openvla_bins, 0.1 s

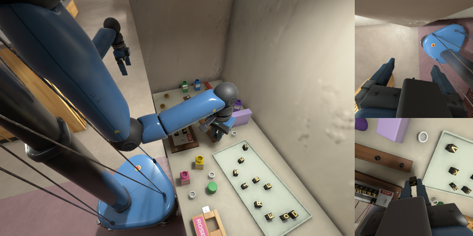R 162 75 659, 6 66 74, 77 44 -46, 17. L -296 -290 925, 6 65 76, 1 76 -65, 94. Base. Camera 629, -6 -66 -75

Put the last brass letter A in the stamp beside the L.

115 124 133 129 153 156 0 128 128 128 128 128 128 255 128 128 128
